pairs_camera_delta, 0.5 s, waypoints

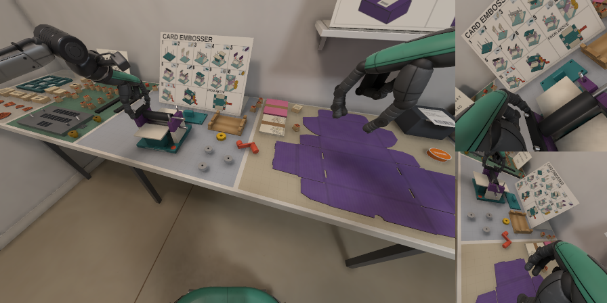R 227 -61 270, 0 69 72, -49 -63 60, 36, tips 15 21 124, 24 72 125, 6 72 125, -10 41 66, -21 39 60. L -292 -145 507, -2 69 72, -21 70 -68, 47, tips 15 -5 124, 14 -90 125, 6 -45 62, -10 -43 56, -22 -42 51. Base. Head 0 32. Camera 386, 0 -69 -72

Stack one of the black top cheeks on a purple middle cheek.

R: thumb thumb_x=+0 thumb_y=+0 thumb_z=+0 index index_x=+0 index_y=+0 index_z=+0 middle middle_x=+0 middle_y=+0 middle_z=+0 ring ring_x=+0 ring_y=+0 ring_z=-1 little little_x=+0 little_y=+0 little_z=+0 | L: position x=+0 y=+3 z=+3 grip=-15 thumb thumb_x=+0 thumb_y=-12 thumb_z=-1 index index_x=+1 index_y=+11 index_z=+0 middle middle_x=+0 middle_y=+0 middle_z=+0 ring ring_x=+0 ring_y=+0 ring_z=+0 little little_x=+1 little_y=+1 little_z=+1 | base forward=+0 left=+0 turn_left=+0.0 | head pan=+0.1 tilt=+0.0
